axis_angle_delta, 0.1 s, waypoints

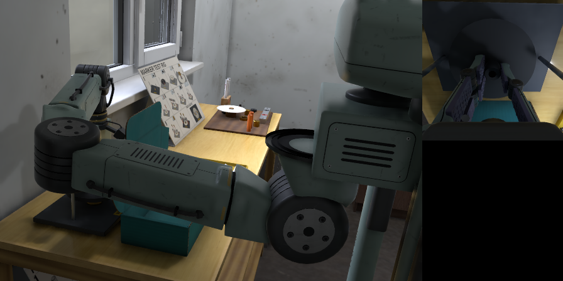R 721 -303 78, 0 0 -100, 0 -100 0, 23. Base. Camera 244 573 521, 20 -93 -32, -97 -24 7

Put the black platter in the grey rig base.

position: 0.0 0.0 -0.8; rotation: 0.78 -0.44 0.45 0.2; gripper: 1.2
base: 0.0 0.0 0.0
